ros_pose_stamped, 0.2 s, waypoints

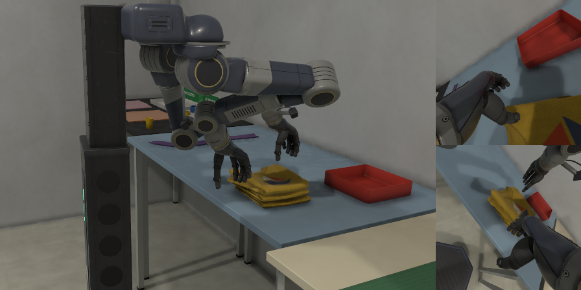R 232 4 99, 0 0 -100, 86 51 0, 70, tips 15 6 125, 21 92 126, 4 91 125, -13 92 121, -28 94 107. L 504 174 112, 0 0 -100, -91 -42 0, 69, tips 15 -6 124, 21 -90 126, 4 -91 125, -12 -90 121, -27 -90 109. Base. Camera -248 -1291 564, 32 92 -25, 95 -32 2
right_pose: {position: {x: 0.2320, y: 0.0042, z: 0.0990}, orientation: {x: 0.494, y: 0.870, z: -0.001, w: 0.001}}
right_gripper: {position: 0.0705}
right_thumb: {thumb_x: 0.0148, thumb_y: 0.0059, thumb_z: 0.1245}
right_index: {index_x: 0.0210, index_y: 0.0918, index_z: 0.1256}
right_middle: {middle_x: 0.0040, middle_y: 0.0910, middle_z: 0.1250}
right_ring: {ring_x: -0.0127, ring_y: 0.0915, ring_z: 0.1214}
right_little: {little_x: -0.0277, little_y: 0.0944, little_z: 0.1071}
left_pose: {position: {x: 0.5036, y: 0.1738, z: 0.1123}, orientation: {x: 0.843, y: -0.538, z: -0.002, w: 0.001}}
left_gripper: {position: 0.0692}
left_thumb: {thumb_x: 0.0151, thumb_y: -0.0061, thumb_z: 0.1244}
left_index: {index_x: 0.0211, index_y: -0.0898, index_z: 0.1256}
left_middle: {middle_x: 0.0044, middle_y: -0.0910, middle_z: 0.1254}
left_ring: {ring_x: -0.0123, ring_y: -0.0900, ring_z: 0.1212}
left_little: {little_x: -0.0274, little_y: -0.0896, little_z: 0.1090}
base: {forward: 0.0000, left: 0.0000, turn_left: 0.000}

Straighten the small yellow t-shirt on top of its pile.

right_pose: {position: {x: 0.2365, y: 0.0108, z: 0.1028}, orientation: {x: 0.492, y: 0.871, z: 0.000, w: 0.001}}
right_gripper: {position: 0.0494}
right_thumb: {thumb_x: 0.0149, thumb_y: 0.0176, thumb_z: 0.1245}
right_index: {index_x: 0.0210, index_y: 0.0800, index_z: 0.1256}
right_middle: {middle_x: 0.0040, middle_y: 0.0788, middle_z: 0.1250}
right_ring: {ring_x: -0.0127, ring_y: 0.0794, ring_z: 0.1214}
right_little: {little_x: -0.0278, little_y: 0.0791, little_z: 0.1092}
left_pose: {position: {x: 0.5025, y: 0.1744, z: 0.1119}, orientation: {x: 0.822, y: -0.569, z: 0.000, w: 0.001}}
left_gripper: {position: 0.0470}
left_thumb: {thumb_x: 0.0151, thumb_y: -0.0194, thumb_z: 0.1244}
left_index: {index_x: 0.0211, index_y: -0.0787, index_z: 0.1256}
left_middle: {middle_x: 0.0044, middle_y: -0.0789, middle_z: 0.1254}
left_ring: {ring_x: -0.0123, ring_y: -0.0774, ring_z: 0.1212}
left_little: {little_x: -0.0274, little_y: -0.0779, little_z: 0.1094}
base: {forward: 0.0001, left: 0.0001, turn_left: 0.000}
